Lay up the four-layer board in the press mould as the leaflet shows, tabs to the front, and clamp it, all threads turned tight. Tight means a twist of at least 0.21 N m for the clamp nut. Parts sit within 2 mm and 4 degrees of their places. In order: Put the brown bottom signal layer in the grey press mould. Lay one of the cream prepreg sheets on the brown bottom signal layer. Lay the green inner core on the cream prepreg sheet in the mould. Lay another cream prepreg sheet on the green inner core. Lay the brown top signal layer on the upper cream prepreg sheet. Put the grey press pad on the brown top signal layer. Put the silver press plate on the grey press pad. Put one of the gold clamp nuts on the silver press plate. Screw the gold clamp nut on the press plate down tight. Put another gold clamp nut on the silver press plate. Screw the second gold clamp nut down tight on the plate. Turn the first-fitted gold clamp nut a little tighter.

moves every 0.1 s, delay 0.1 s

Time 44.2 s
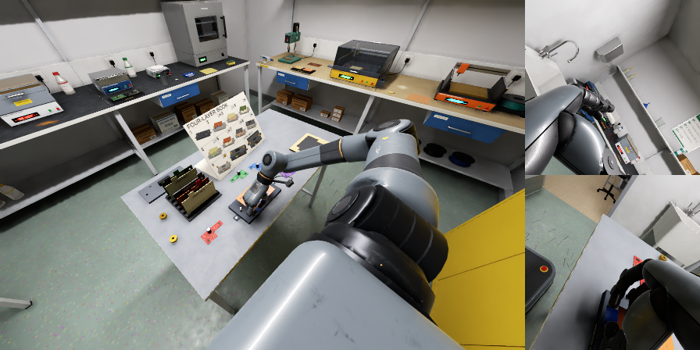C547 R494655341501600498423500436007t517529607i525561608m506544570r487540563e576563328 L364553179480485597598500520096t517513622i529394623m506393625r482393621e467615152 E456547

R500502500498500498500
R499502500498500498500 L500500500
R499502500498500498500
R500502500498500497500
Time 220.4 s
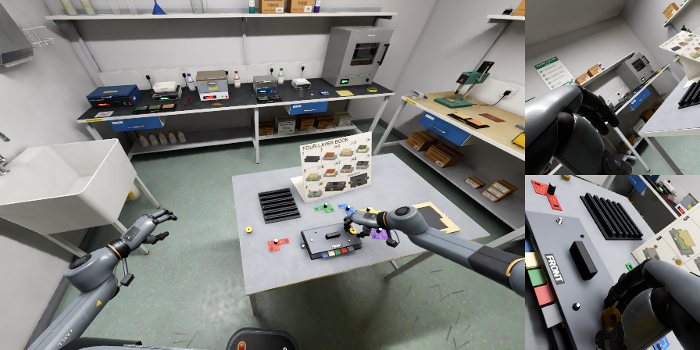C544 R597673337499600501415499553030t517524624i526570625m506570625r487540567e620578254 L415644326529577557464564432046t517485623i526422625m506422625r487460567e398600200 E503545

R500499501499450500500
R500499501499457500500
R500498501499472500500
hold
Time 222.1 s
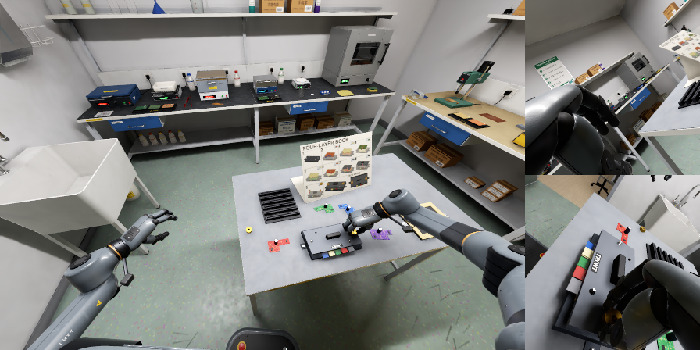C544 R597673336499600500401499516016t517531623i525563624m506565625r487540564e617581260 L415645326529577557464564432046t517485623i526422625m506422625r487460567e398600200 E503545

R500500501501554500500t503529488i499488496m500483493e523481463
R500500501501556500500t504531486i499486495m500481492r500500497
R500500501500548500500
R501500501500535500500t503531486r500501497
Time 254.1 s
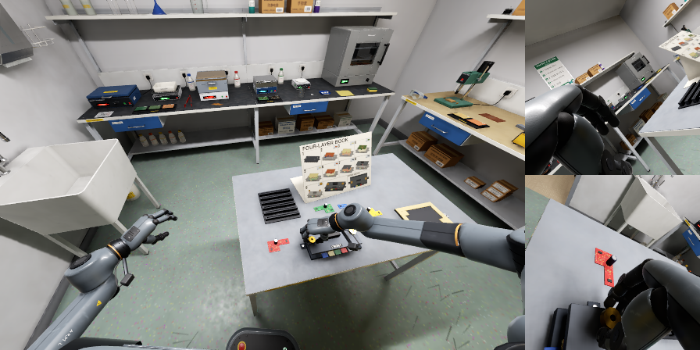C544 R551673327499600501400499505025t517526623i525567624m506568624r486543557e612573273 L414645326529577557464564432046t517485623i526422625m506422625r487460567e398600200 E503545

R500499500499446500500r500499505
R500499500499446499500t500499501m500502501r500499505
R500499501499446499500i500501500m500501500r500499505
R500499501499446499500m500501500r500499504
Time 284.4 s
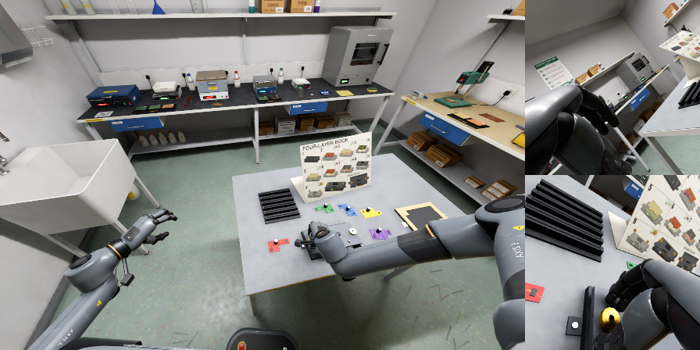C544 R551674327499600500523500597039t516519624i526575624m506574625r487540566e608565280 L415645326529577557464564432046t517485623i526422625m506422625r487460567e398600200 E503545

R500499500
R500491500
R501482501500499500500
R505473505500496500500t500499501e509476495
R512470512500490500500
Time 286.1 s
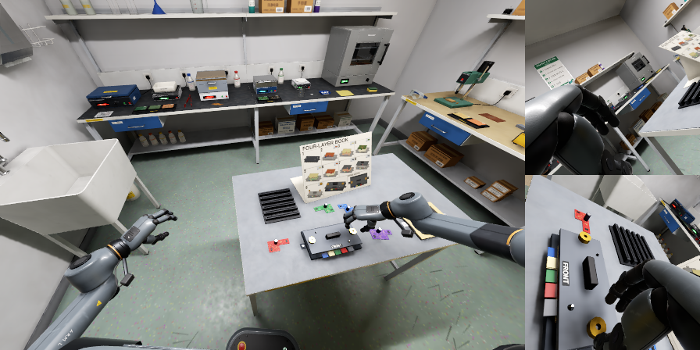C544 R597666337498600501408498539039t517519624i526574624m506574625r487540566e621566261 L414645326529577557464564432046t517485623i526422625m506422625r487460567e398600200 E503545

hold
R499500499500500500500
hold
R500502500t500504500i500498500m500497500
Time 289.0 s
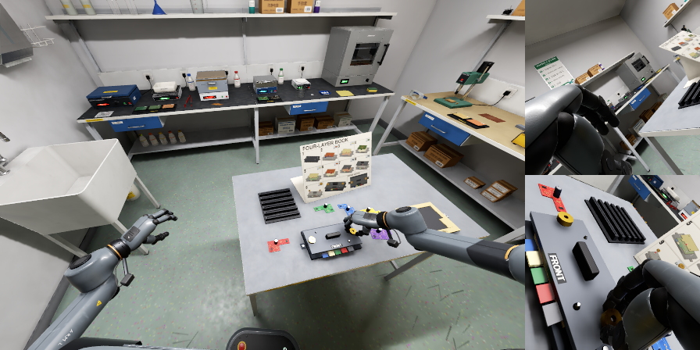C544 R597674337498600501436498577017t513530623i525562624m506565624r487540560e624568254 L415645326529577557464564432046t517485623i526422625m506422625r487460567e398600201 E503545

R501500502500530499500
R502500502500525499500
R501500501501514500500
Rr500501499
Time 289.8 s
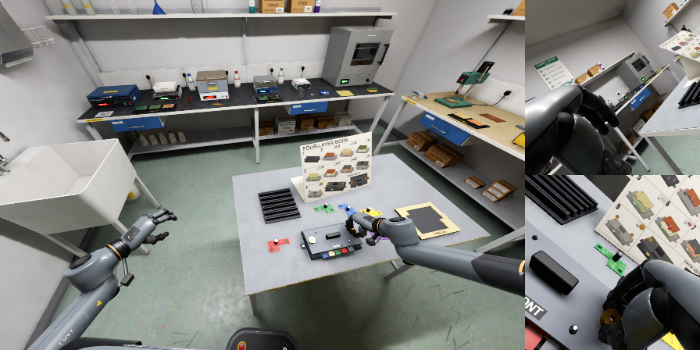C544 R597674337499600501476499597017t515529623i525562624m506564623r487542557e625567251 L415645326529577557464564432046t517485623i526422625m506422625r487460567e398600200 E503545

R501500501500526499500
R502500501500526499500t510532487r500501500
R502500501500517499500
R503500500t510529488i499485494m500487494
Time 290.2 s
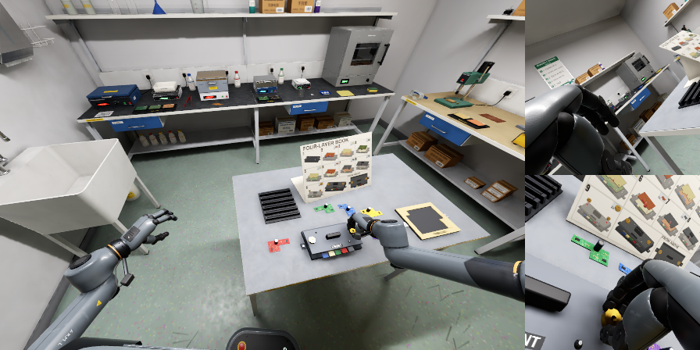C544 R597674337499600501513499599017t514530623i525561624m506565624r486542556e625568251 L415645326529577557464564432046t517485623i526422625m506422625r487460567e398600200 E503545

R503500500500501500500t510530488m500486494 L502500500
Rt510532487i499484494m500485494
R503500500500502500500 L501499500
R503500500500512500500
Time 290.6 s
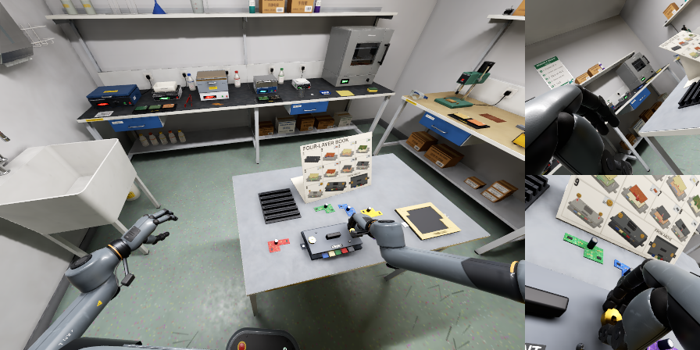C544 R597674337499600501515500599017t515529623i525562624m506565624r486543557e625569251 L415645326529577557464564432046t517485623i526422625m506422625r487460567e398600200 E503545

R503500500500521499500
R502500500500515499500
R502500500500506500500
hold
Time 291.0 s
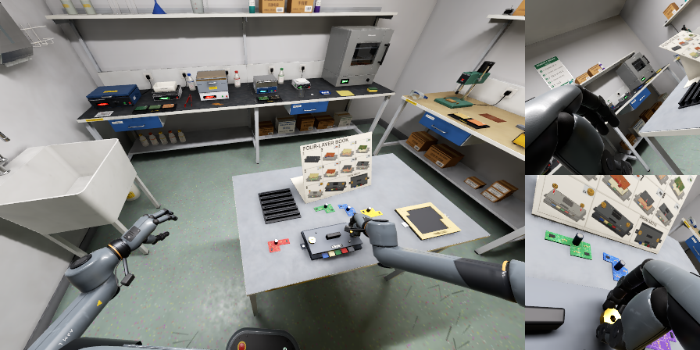C544 R597674337499600500535500594017t519529623i525562624m506564624r486543557e624570251 L415645326529577557464564432046t517485623i526422625m506422625r487460567e398600200 E503545

hold
R501500500500511499500 L500500500
R501500501500523499500
R501500501500528500500
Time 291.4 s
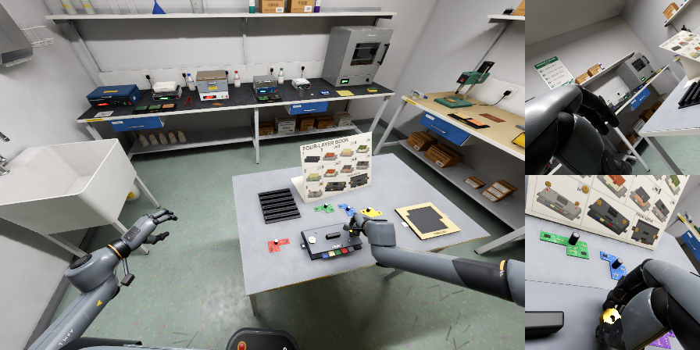C544 R597674337499600501546500589017t518529623i525562624m506564624r486543557e623573253 L415645326529577557464564432046t517485623i526422625m506422625r487460567e398600200 E503545

R502500500500526500500
R502500500500516499500
L501499499
Rt501527488m500483492
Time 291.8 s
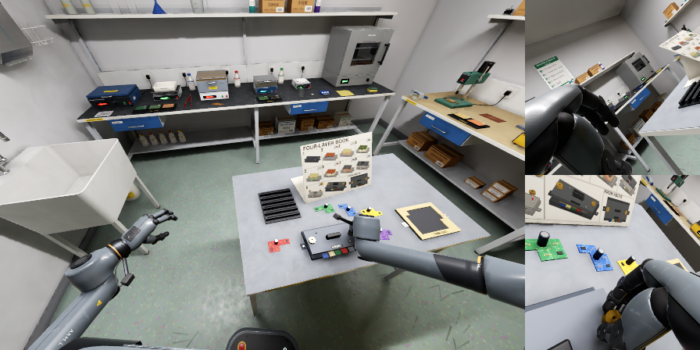C544 R597674337499600501570500572012t523533623i525559624m506565624r486543557e621576254 L415645326529577557464564432046t517485623i526422625m506422625r487460567e399600200 E503545

R504500496
R504500497t498520492i499490496m500487494 L502499499
R502500498t499507498i500497499m500496499
R501500499t500499500i500501500m500501500
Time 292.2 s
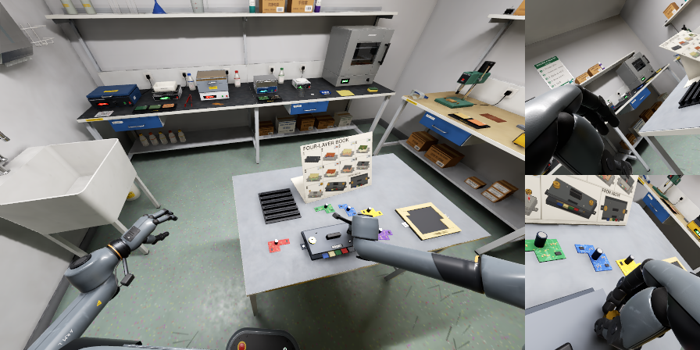C544 R597674337499600501570500571012t524533623i525559624m506565624r486543557e621577254 L415645326529577557464564432046t517485623i526422625m506422625r487460567e399600200 E503545

R500500499t500499500i500501500m500501500
R501500499500496500500t500499500i500502500m500502500
R501501498500480500500t500498500i500502500m500502500 L499500499
R502501496500466500500t499495500i501506500m500505500r500499502
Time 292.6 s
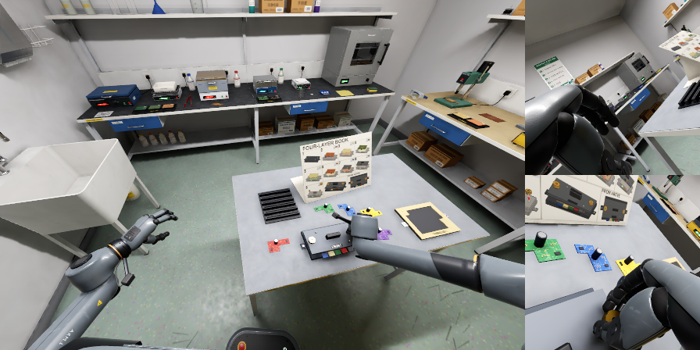C544 R596674338500600501566500575017t524530623i525562624m506567624r486543557e622575254 L415645326529577557464564432046t517485623i526422625m506422625r487460567e398600200 E503545

R503500495500474501500t495493500i501508500r500499505
Rt493493500i501509500m500502500r500497506
Rt493496500i501506500m500499500r500498506
R498501500t496499500i500502500r500499505
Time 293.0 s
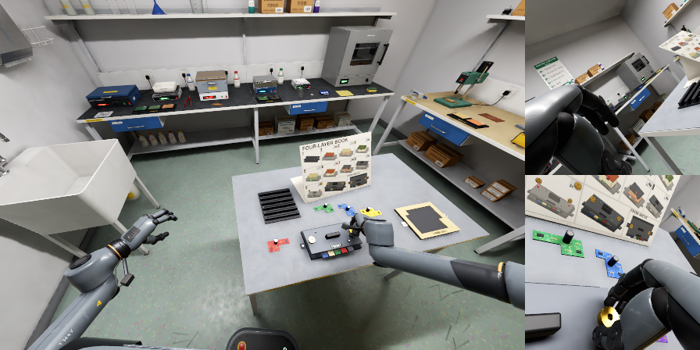C544 R597674337499600501542500591031t519523623i526570624m506571624r487541562e623572251 L414645326529577557464564432046t517485623i526422625m506422625r487460567e398600201 E503545

Rt498503501i500499501r500500504
R498500501t500505501i500497501m500496501
R497501502t500505500i500496500
Rt501506500i499494500m500496500
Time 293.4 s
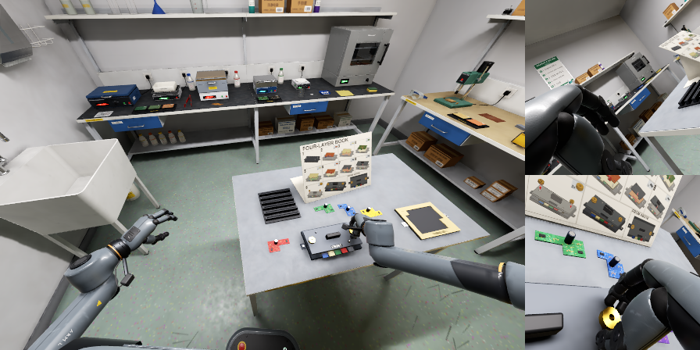C544 R597674337499600501541500591028t516525624i526570625m506568625r487540566e624572251 L415645326529577557464564432046t517485623i526422625m506422625r487460567e398600200 E503545

Rt501506500i499494500m500497500
Rm500499499 L500500501
Rt501501500i499494500
Ri499494499
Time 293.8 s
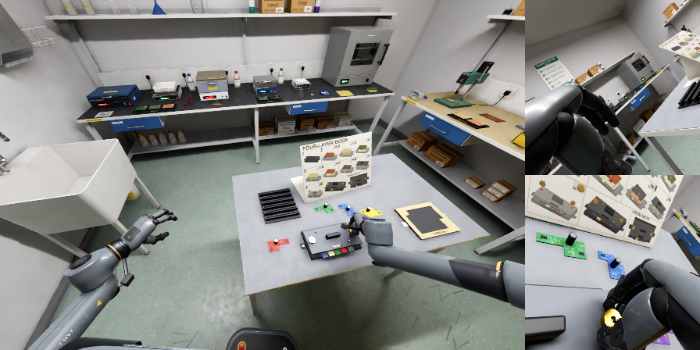C544 R596674337499600501541500591021t516528624i525564625m506567625r487540566e624572251 L415645326529577557464564432046t517485623i526422625m506422625r487460567e398600201 E503545

Rt501504499i500498500
Rt502518495i500494498m500493498r500500499
R500502499500501500500t504531489i499489495m500487495r500500497
R500501500500509500500t505538484i499483493m500483493e498501505
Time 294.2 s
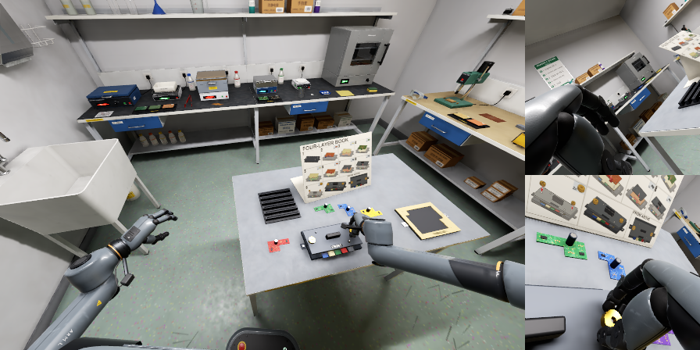C544 R596674337499600501542500591018t516529624i525562625m506566624r487540566e623572251 L415645326529577557464564432046t517485623i526422625m506422625r487460567e398600200 E503545

R500501501500517500500t505535485r500500497
R501501501500520500500r500500497
R502501500500521500500t508535485i499486495 L501500500
R502501499500521499500t510535485r500500497
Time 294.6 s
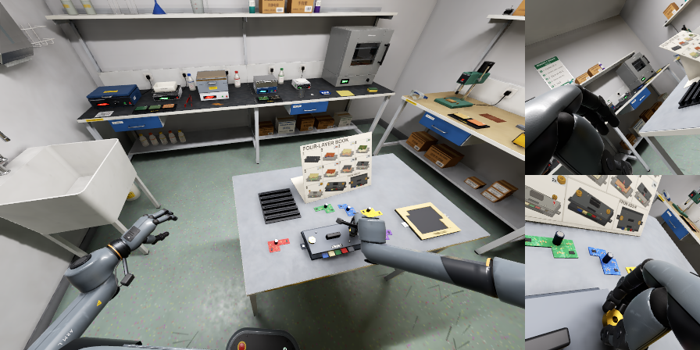C544 R596674337498600501562501578016t512530623i525560624m506567624r487540562e622576254 L415645326529577557464564432046t517485623i526422625m506422625r487460567e398600200 E503545

R502501499500519499500
R502501498499512500500t513535485m500482492r500500497 L501499500
R502501498499505500500
Rt516535485m500481492r500501498
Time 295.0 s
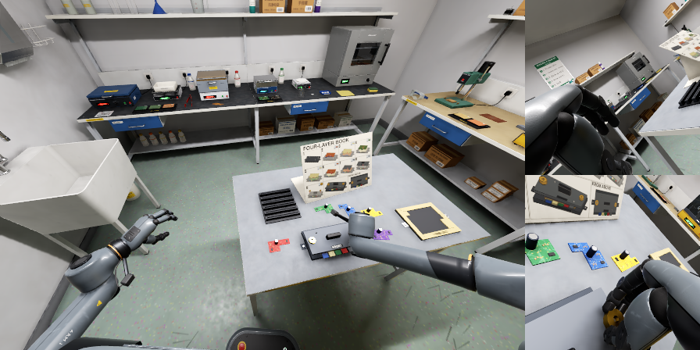C544 R596674337499600500578501563016t509531623i525559624m506567625r487540559e620578256 L415645326529577557464564432046t517485623i526422625m506422625r487460567e399600200 E503545

hold
Rt513527490i499490496m500485494
Rt504510498i500497499m500495498
R503501497t494497500i500501500m500500499r500499501
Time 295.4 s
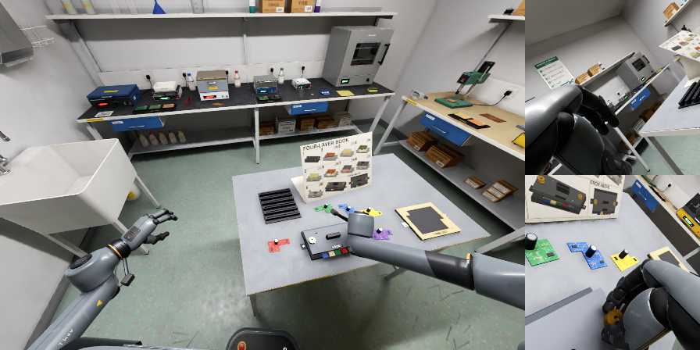C544 R596674338499600500578501563013t519534623i525558624m506567625r487541558e620579256 L415645326529577557464564432046t517485623i526422625m506422625r487460567e398600200 E503545

Rt493495500i500502500m500501500
Rt493495500i500503500m500501500
R503501497500500500500t494497499i500503500m500502500
Rt496493499i501507500m500505500r500500501
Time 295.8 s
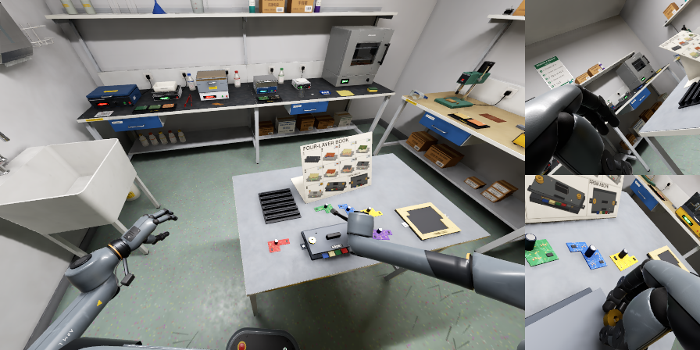C544 R596674338499600500578501562021t512528623i525562624m506569625r487540559e620579256 L415645326529577557464564432046t517485623i526422625m506422625r487460567e398600200 E503545

Rt501488499i501513500m500510500r500500504
Rt505481500i502520500m500514500r500500506 L499500499
Rt505476499i502526499m500517500
R499500501t505482501i503529498m500517500r500500504
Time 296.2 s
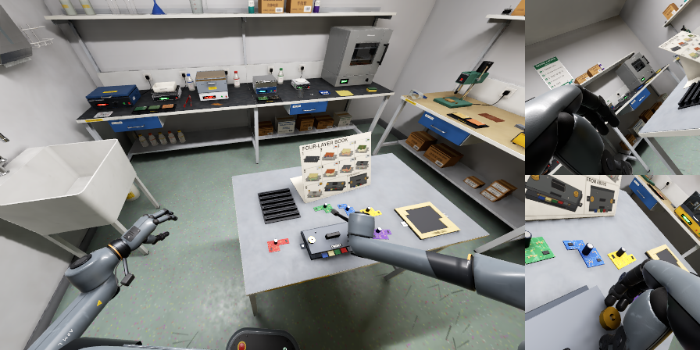C544 R597674337499600500578501562049t513514623i526578624m506581625r487540563e619579256 L414645326529577557464564432046t517485623i526422625m506422625r487460567e398600200 E503545

R499500502t503491501i501513500m500511500r500500503
R499500501t502499501i500501501m500504500
Ri499493501m500498499
Rm500497500
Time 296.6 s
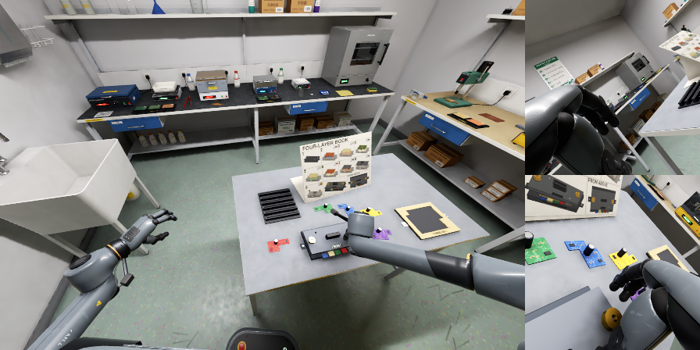C544 R596674337499600500578501562077t517501624i528595624m506594625r487540567e619579256 L414645326529577557464564432046t517485623i526422625m506422625r487460567e398600200 E503545

Rt500501500i500497500
hold
hold
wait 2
R500498500
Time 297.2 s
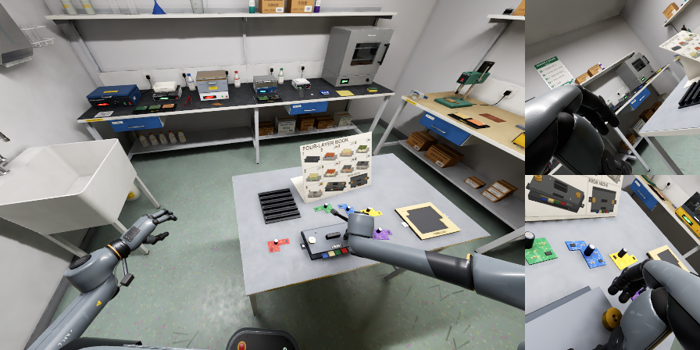C544 R596674337499600500578501562073t517502624i528591624m506591625r487540567e619579256 L414645326529577557464564432046t517485623i526422625m506422625r487460567e398600200 E503545

R500491500
R500482501e505487500
R500473504501497501500
R499469511503492503500
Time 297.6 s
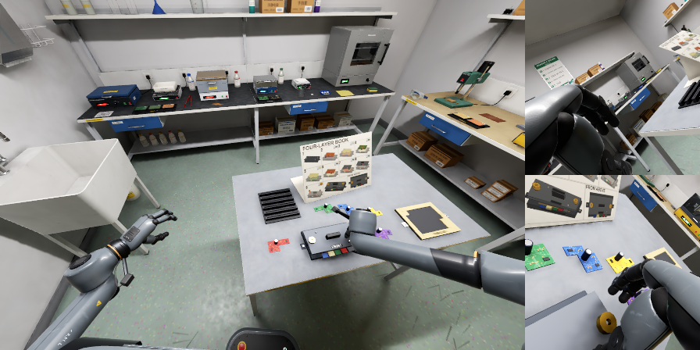C544 R596667338498600501577501564073t517502624i528591624m506591625r487540567e622574255 L414645326529577557464564432046t517485623i526422625m506422625r487460567e398600200 E503545

R496479525508481507500
R495492538512471510500
R497494539515467510500
R499491533517465509500 L501500501
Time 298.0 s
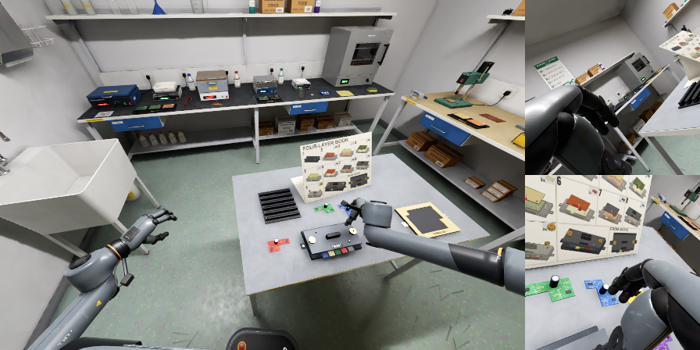C544 R594660353483598514548496588073t517502624i528591624m506591625r487540567e624570253 L414645326529577557464564432046t517485623i526422625m506422625r487460567e398600200 E503545

R502488522518465506500
R505487510518465503500
R511487498518466500500
R516487488519468499500
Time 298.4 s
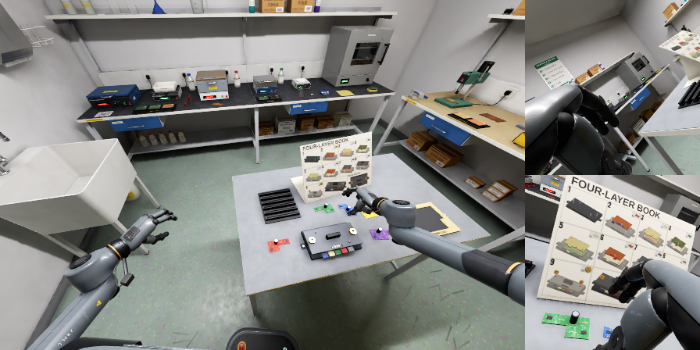C544 R595653359468591527498471596073t517502624i528591624m506591625r487540567e622581244 L415645326529577557464564432046t517485623i526422625m506422625r487460567e398600200 E503545

R520487476521469499500
R522487467522469498500
R525488458521470498500 L501500500
R524489453520472498500 L500500500
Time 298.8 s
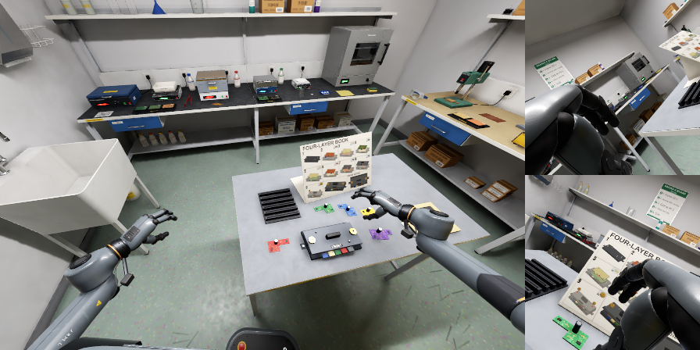C544 R605646346457582538456444570073t517502624i528591624m506591625r487540567e620589234 L415645326529577557464564432046t517485623i526422625m506422625r487460567e398600200 E503545

R520491459516478499500
R515494470511484500500
R508497484505491500500
R502500495501497500500
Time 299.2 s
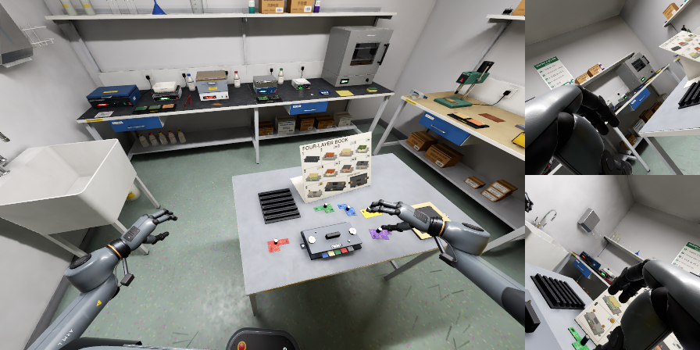C544 R611643333449575541440434546073t517502624i528591624m506591625r487540567e620588233 L414645326529577557464564432046t517485623i526422625m506422625r487460567e398600200 E503545

hold
hold
hold
hold
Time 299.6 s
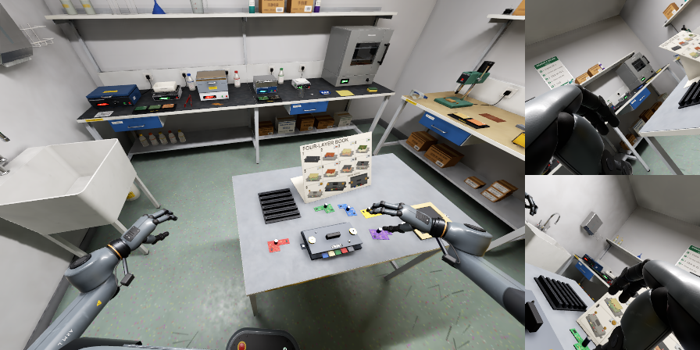C544 R611643333448575540440434546073t517502624i528591624m506591625r487540567e621588233 L415645326529577557464564432046t517485623i526422625m506422625r487460567e398600200 E503545

hold
hold
hold
hold
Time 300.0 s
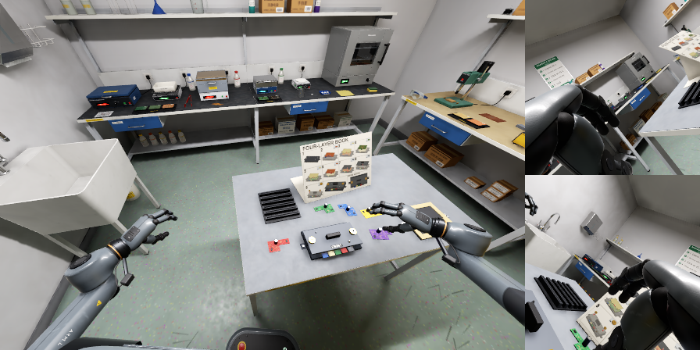C544 R611643333448576540440434546073t517502624i528591624m506591625r487540567e621588233 L415645326529577557464564432046t517485623i526422625m506422625r487460567e398600200 E503545

hold
hold
hold
